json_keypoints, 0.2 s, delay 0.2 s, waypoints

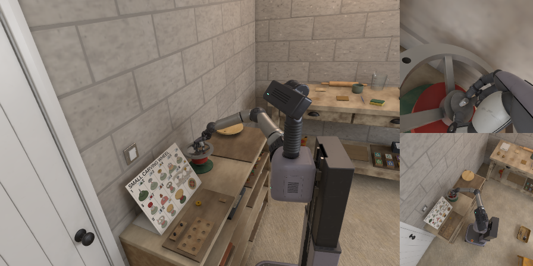R 566 -419 117, 5 22 -97, 92 -39 -4, 16, tips 14 19 91, 14 58 92, 5 38 53, -8 36 47. Base. Camera 179 890 976, 24 -85 -47, -97 -21 -11
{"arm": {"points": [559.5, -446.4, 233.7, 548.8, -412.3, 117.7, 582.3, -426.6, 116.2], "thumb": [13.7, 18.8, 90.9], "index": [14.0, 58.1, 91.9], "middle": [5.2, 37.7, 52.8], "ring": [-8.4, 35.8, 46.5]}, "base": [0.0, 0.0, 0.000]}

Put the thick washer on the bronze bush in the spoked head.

{"arm": {"points": [558.6, -445.0, 234.7, 547.7, -410.7, 118.5, 583.6, -426.0, 117.2], "thumb": [13.6, 16.7, 91.0], "index": [14.3, 60.0, 91.8], "middle": [5.2, 37.7, 52.7], "ring": [-8.3, 34.9, 47.3]}, "base": [-0.2, -0.2, 0.000]}
